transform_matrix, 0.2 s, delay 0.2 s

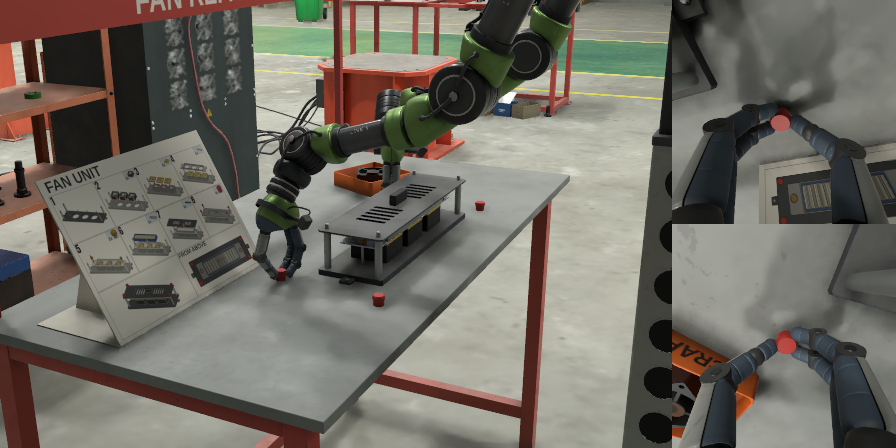R 587 -258 23, 0 0 -100, -34 94 0, 13, tips 0 -15 143, 12 16 146, -12 15 146. L 575 291 23, 0 0 -100, 34 94 0, 13, tips 0 14 144, 12 -15 146, -12 -16 146. Base. Camera -261 1616 647, 45 -83 -32, -88 -47 -1
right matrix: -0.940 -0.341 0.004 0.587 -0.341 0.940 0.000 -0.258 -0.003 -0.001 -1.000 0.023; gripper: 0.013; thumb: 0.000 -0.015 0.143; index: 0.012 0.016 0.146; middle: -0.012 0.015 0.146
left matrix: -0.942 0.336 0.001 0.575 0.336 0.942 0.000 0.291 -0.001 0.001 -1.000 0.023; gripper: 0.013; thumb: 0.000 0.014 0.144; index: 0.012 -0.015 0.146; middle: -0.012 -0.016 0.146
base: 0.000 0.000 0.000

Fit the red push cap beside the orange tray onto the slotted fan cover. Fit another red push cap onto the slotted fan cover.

right matrix: -0.940 -0.341 0.004 0.586 -0.341 0.940 0.000 -0.258 -0.004 -0.002 -1.000 0.038; gripper: 0.000; thumb: 0.000 0.005 0.134; index: 0.012 -0.004 0.138; middle: -0.012 -0.004 0.138
left matrix: -0.942 0.336 0.001 0.576 0.336 0.942 0.000 0.291 -0.001 0.001 -1.000 0.038; gripper: 0.000; thumb: 0.000 -0.007 0.132; index: 0.012 0.005 0.137; middle: -0.012 0.004 0.137
